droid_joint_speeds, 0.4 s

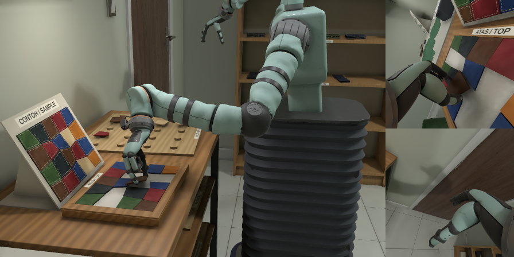R joints 31 141 -25 140 102 -51 91, 361 -376 275, 0 0 -100, 91 -42 0, 81, tips 13 -10 103, 18 89 104, 3 90 105. L joints 18 53 1 90 63 -138 120, 399 585 44, -29 8 -95, -19 -98 -3, 22, tips 13 -16 105, 13 -62 106, 5 -38 54. Torso joints 251. Base. Camera 88 1537 486, 18 -94 -30, -98 -18 0

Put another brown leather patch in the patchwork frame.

[0.00, 0.00, 0.00, 0.00, 0.00, 0.00, 0.00, 0.00, 0.000, 0.000, 0.000, 0.000, 0.000, 0.000, 0.000, 0.000, 0.000, 0.01, -0.02, 0.00, 0.00, 0.00, -0.04, 0.03, 0.92, 0.000, 0.000, 0.000, 0.000, 0.000, 0.000, 0.000, 0.000, 0.000, 0.000, 0.000, 0.000, 0.000]
